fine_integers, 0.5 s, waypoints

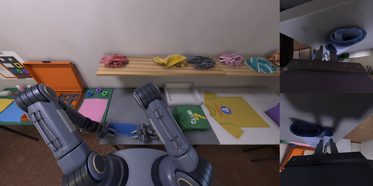R 288 53 30, 5 74 -67, -97 -12 -19, 22. L 299 199 30, -5 -74 -67, 95 -24 20, 22. Base. Head 0 48. Camera 52 2 771, 67 0 -74, 0 -100 0
28817,5333,3039,-18525,15081,6199,2183,29940,19921,3024,19596,13965,-6752,2154,0,0,0,19,8368

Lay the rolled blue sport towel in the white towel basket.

26476,5538,3693,-16998,17187,7184,2683,27582,19992,3706,18216,16258,-7731,2654,8,12,0,45,8361
